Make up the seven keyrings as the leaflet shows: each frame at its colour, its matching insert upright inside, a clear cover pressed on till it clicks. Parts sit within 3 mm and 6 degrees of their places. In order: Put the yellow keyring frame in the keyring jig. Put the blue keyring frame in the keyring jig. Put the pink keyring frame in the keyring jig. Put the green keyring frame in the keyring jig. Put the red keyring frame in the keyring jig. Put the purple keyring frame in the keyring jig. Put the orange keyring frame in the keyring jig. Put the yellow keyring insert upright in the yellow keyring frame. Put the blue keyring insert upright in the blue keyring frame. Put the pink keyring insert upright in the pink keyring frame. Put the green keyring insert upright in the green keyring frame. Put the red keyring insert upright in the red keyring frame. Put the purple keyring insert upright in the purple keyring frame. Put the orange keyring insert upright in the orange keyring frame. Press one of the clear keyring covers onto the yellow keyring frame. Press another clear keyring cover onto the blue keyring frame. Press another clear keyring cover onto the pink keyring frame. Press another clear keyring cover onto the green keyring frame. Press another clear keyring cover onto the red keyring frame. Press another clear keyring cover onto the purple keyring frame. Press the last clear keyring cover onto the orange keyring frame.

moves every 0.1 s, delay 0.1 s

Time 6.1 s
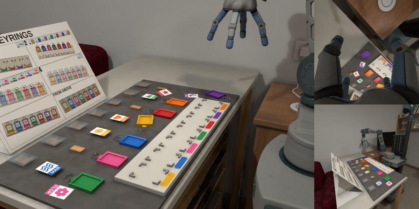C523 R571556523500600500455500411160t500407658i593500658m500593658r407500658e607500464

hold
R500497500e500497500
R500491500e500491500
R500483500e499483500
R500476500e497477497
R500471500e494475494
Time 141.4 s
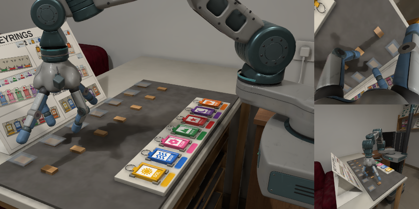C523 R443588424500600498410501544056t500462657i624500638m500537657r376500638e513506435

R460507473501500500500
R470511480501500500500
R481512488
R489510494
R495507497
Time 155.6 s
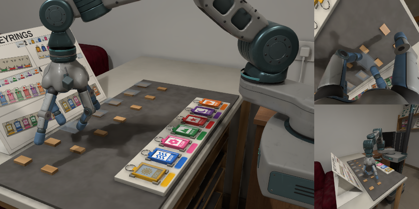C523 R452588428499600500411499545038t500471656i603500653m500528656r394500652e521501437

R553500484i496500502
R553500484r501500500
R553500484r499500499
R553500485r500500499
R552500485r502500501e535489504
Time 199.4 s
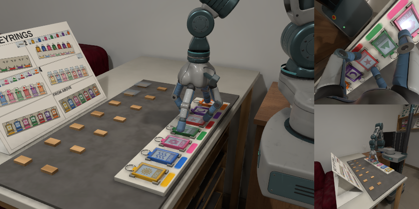C523 R531598460500600500410500544048t500466657i614500646m500533657r387500647e580480455

Rt500499500r494500495
Rt500501500
R500495500
R499488501
R494481507
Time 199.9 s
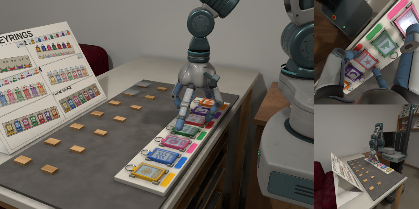C523 R531597460500600500410500544057t500462658i624500638m500538657r376500639e581480455

R485477517
R476480528
R470490536
R467498540e470512516
R466501541e469515518
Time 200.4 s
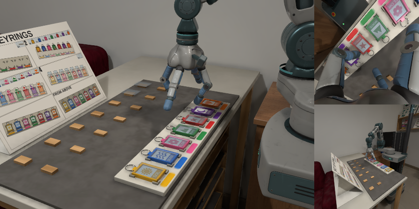C523 R522588471500600499410500544056t500463658i624500638m500538657r376500638e579480458

R467501541501500500500
R465500540
R465500540
R466500541
R466501541
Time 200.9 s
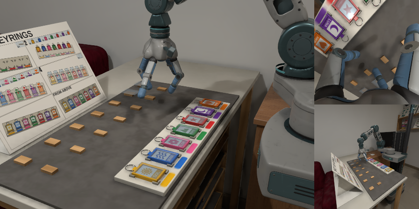C523 R504588493501600499410501544056t500463658i624500638m500538657r376500638e562489468

R465501540
R466502539
R468504538
R473507532
R479511523
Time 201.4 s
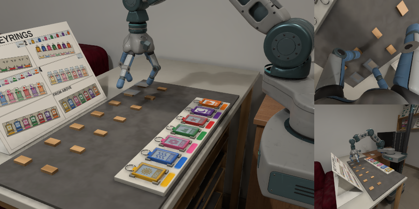C523 R486588514501600499410501544056t500463658i624500638m500538657r376500638e544501479

R486512515501501501500
R492510508
R496506504
R499503501
hold
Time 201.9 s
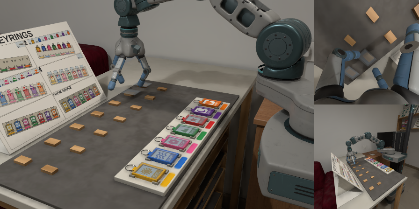C523 R479593522500600499411500545056t500463658i624500638m500538657r376500638e537509483

hold
hold
hold
R500505500
R500511501e499507503
R500514501e498509504
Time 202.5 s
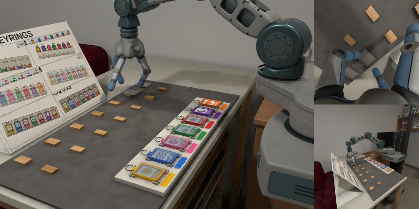C523 R479594522500600500411500545056t500463658i624500638m500538657r376500638e537509483

R500512500e499506502
R500509500
R500507500
hold
hold
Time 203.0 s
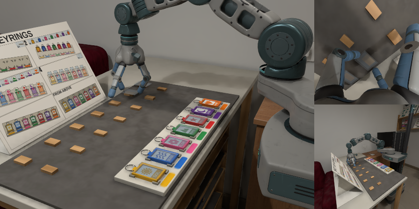C523 R479600522500600500411500545056t500463658i624500638m500538657r376500638e536512484

hold
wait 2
Rt500505500m500496500
R500500500
Rt500505500m500496500
Rt500505500m500496500
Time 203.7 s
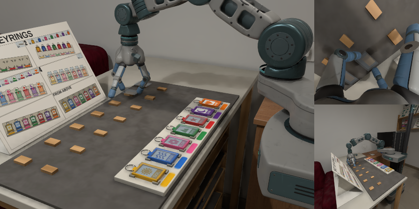C523 R479600522500600500411500545050t500466658i624500638m500535657r376500638e536512484

Rt500501500m500495500
Rt500502499i499500501m500497499
Rt500505498i495500504m500493498r503500503
Rt500507498i493500506m500492497r506500505
Rt500506498i493500506m500492497r507500506
Ri493500505r507500506
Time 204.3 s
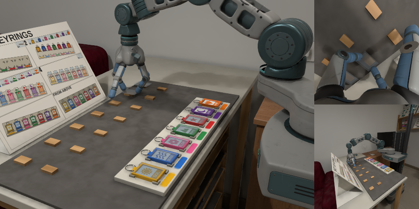C523 R479600522500600500411500545039t500472656i620500641m500530656r378500640e536512484

Ri493500505m500494498r507500505
Ri493500505r507500505
Ri493500505r507500505
R500496500i493500505r507500505
R500488500i493500504r507500505
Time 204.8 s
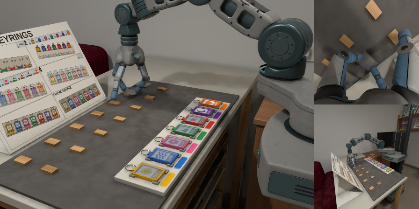C523 R479600522500600500411500545038t500473656i610500649m500529656r389500648e536512484

R506478496i492500504r504500502
R515470488i494500503r501500500
R527472480i494500503r498500499
R536484472r503500501
R542495468
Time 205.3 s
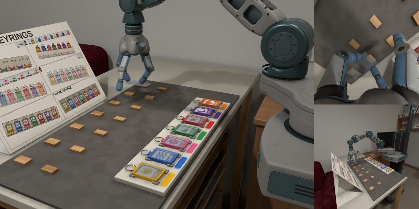C523 R485589518500600500411499545038t500473656i600500654m500529656r394500652e543502480

R544500466r502500501
R544500466r504500502e540479483
R544500466r505500502
R544500467r504500502
R543500467r503500501
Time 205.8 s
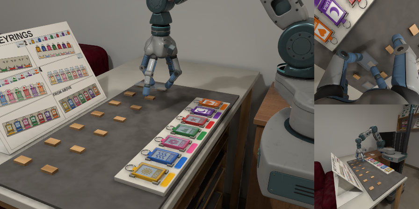C523 R506588502499600501411499545038t500473656i598500656m500529656r398500654e565489470

R543500467
R543500467
R538502470
R531505475
R524508482
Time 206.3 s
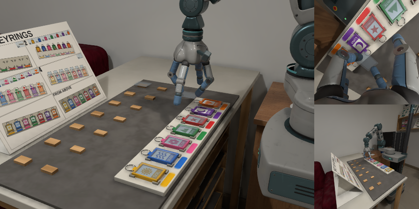C523 R530588483499600501411499545038t500473656i598500656m500529656r402500656e584481460

R517509488
R510509492
R506507495
R503505497
hold
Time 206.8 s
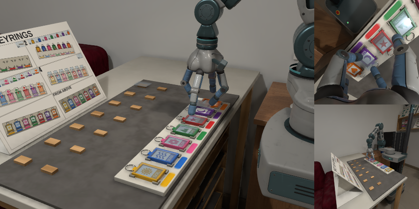C523 R539593476500600500411500545038t500473656i598500656m500529656r402500656e589480458

hold
hold
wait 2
R500506501
R500512501
R500514500
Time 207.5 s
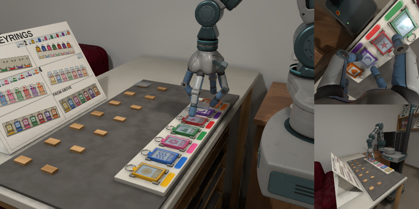C523 R539594476500600500411500545038t500473656i598500656m500529656r402500656e588480458

R500512500
R500507500
hold
hold
hold
